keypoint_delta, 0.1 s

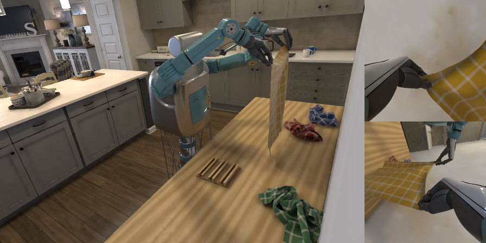R 329 227 960, 52 77 -38, 65 -7 76, 0, tips 14 44 124, 22 48 125, 5 48 125. L 504 222 1204, 43 86 -29, -62 51 59, 0, tips 15 -45 125, 20 -55 127, 3 -48 126. Base. Camera 1616, -5 43 90, 99 11 0

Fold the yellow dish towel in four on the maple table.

R503520496499502501499502501t503518493i498489495m500494497 L510520498491504504492505504t503479492i499516494m502507496
